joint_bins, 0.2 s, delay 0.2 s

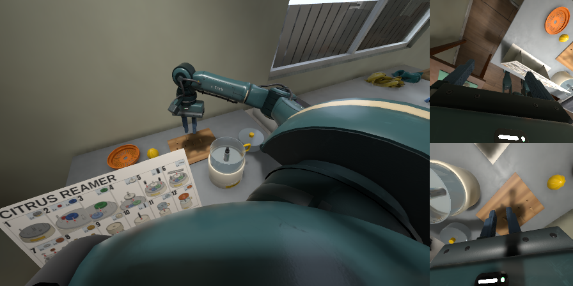R joints 61 49 -56 94 -101 102 -92, 472 -267 985, -8 10 -99, 76 65 1, 22. L joints 114 45 -86 72 -79 115 -150, 505 314 1252, 0 0 -100, 0 -100 0, 110. Torso joints 456. Base. Head -42 48. Camera 88 -53 1382, 50 -45 -74, -67 -74 0

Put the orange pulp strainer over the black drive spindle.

134 104 119 88 113 115 121 52 128 128 128 128 128 128 128 255 128 128 128 128 128 128
